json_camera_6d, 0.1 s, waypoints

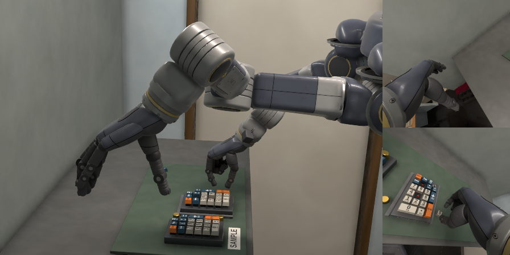R 80 150 1398, -2 95 30, -95 -11 31, 11, tips 15 28 124, 15 65 125, 7 43 74, -9 40 66, -21 39 60. L -99 88 786, -2 95 30, 99 5 -11, 96, tips 15 12 123, 21 -106 124, 4 -106 125, -13 -107 122, -28 -104 102. Base. Camera 607, 2 -95 -30
{"right": {"position": [0.080, 0.150, 1.398], "rotation": [-0.326, 0.277, -0.904, -0.945, -0.114, 0.306], "gripper": 0.011, "thumb": [0.015, 0.028, 0.124], "index": [0.015, 0.065, 0.125], "middle": [0.007, 0.043, 0.074], "ring": [-0.009, 0.040, 0.066], "little": [-0.021, 0.039, 0.060]}, "left": {"position": [-0.099, 0.088, 0.786], "rotation": [0.120, -0.294, 0.948, 0.993, 0.051, -0.110], "gripper": 0.096, "thumb": [0.015, 0.012, 0.123], "index": [0.021, -0.106, 0.124], "middle": [0.004, -0.106, 0.125], "ring": [-0.013, -0.107, 0.122], "little": [-0.028, -0.104, 0.102]}, "base": [0.000, 0.000, 0.000]}

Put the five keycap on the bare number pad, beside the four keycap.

{"right": {"position": [0.081, 0.158, 1.400], "rotation": [-0.313, 0.282, -0.907, -0.950, -0.110, 0.293], "gripper": 0.012, "thumb": [0.015, 0.028, 0.124], "index": [0.015, 0.065, 0.125], "middle": [0.007, 0.044, 0.074], "ring": [-0.009, 0.040, 0.066], "little": [-0.022, 0.039, 0.060]}, "left": {"position": [-0.099, 0.088, 0.786], "rotation": [0.120, -0.293, 0.948, 0.993, 0.052, -0.109], "gripper": 0.096, "thumb": [0.015, 0.012, 0.123], "index": [0.021, -0.106, 0.124], "middle": [0.004, -0.106, 0.125], "ring": [-0.013, -0.107, 0.122], "little": [-0.028, -0.104, 0.102]}, "base": [0.000, 0.000, 0.000]}
